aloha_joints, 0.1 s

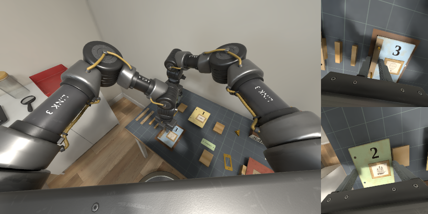R joints 93 3 -118 56 -69 17 7, 637 -116 56, 1 -1 -100, -65 -76 0, 99. L joints 97 -13 -120 96 -58 3 -23, 415 -49 22, 0 0 -100, -65 -76 0, 25. Torso joints 718. Base. Camera 126 -4 607, 62 -4 -79, -6 -100 0
[1.687, -0.224, -2.103, 1.668, -1.009, 0.059, -0.396, 0.23, 1.626, 0.044, -2.051, 0.977, -1.197, 0.299, 0.118, 0.90, 0.718, 0.000, 0.000, 0.000]

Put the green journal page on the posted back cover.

[1.688, -0.223, -2.102, 1.670, -1.009, 0.059, -0.395, 0.23, 1.657, 0.218, -2.014, 1.285, -1.187, 0.196, 0.227, 0.87, 0.718, 0.000, 0.000, 0.000]
